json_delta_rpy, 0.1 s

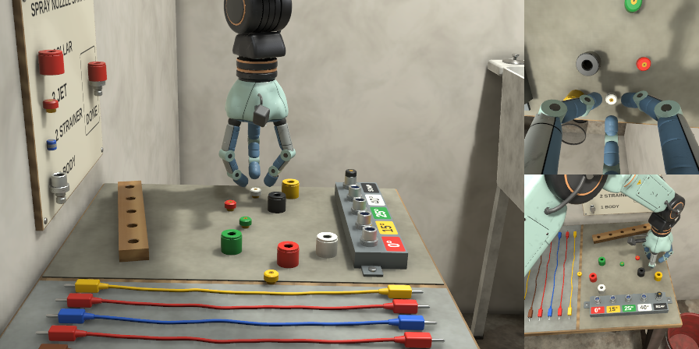R 438 -367 37, 0 0 -100, 97 -23 0, 29, tips 0 -22 147, 19 11 146, -20 11 146. Camera 229 575 373, 19 -92 -33, -98 -21 2

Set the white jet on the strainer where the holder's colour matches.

{"arm": {"position": {"x": -0.1, "y": -0.1, "z": -4.3}, "grip": 0.19, "thumb": {"thumb_x": 0.0, "thumb_y": 3.0, "thumb_z": 0.0}, "index": {"index_x": -2.3, "index_y": -1.7, "index_z": -0.2}, "middle": {"middle_x": 1.9, "middle_y": -0.7, "middle_z": -0.4}}}
